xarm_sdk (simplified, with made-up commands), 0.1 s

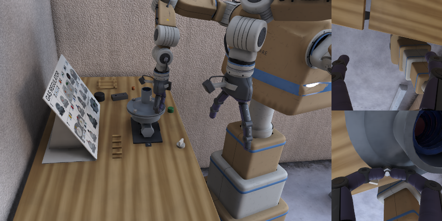R 385 -156 121, 0 -1 -100, -63 -77 1, 7, tips 0 -11 129, 0 13 131. L 398 294 321, 0 0 -100, 0 -100 0, 126, tips 0 75 146, 0 -74 147. Base. Camera 810 786 714, -38 -78 -49, -91 40 5
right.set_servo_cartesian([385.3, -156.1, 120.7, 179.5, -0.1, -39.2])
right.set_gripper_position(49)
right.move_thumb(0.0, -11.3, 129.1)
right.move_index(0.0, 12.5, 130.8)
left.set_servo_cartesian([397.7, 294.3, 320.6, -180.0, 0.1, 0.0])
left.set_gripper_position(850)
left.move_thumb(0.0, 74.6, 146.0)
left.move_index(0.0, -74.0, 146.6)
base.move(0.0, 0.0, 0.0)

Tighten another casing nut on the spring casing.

right.set_servo_cartesian([385.6, -156.0, 120.4, 179.4, -0.1, -49.2])
right.set_gripper_position(0)
right.move_thumb(0.0, 10.5, 111.7)
right.move_index(0.0, -22.5, 98.8)
left.set_servo_cartesian([398.0, 294.5, 320.6, -180.0, 0.1, 0.0])
